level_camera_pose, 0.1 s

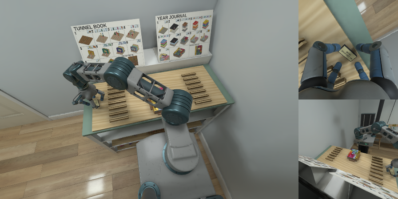R -365 693 417, 0 100 0, -42 0 91, 68, tips 0 -43 157, 44 0 157, 0 43 157, -44 0 157. Base. Head -10 58. Camera 738, 0 85 53, 100 0 0
R409673354500600500458500591068t500500500i500500500m500500500r500500500 B500500500 E500500

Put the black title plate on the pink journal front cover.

R409676354500600499457501590068
